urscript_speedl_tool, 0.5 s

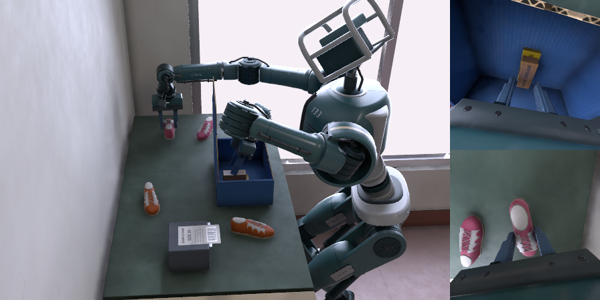R -215 1021 1764, 0 100 0, -99 0 -14, 40. L 26 1012 1470, -37 93 -3, 5 -1 -100, 39. Base. Camera 1073, 0 54 84, 100 0 0

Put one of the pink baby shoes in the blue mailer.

speedl(in_tool([0.021, -0.117, -0.157, 0.00, 0.01, -0.51]), a=5) # right
rq_move(185) # right
speedl(in_tool([-0.034, 0.084, -0.198, -0.10, 0.22, -0.52]), a=5) # left
rq_move(179) # left
set_base([0.000, 0.000, 0.000])
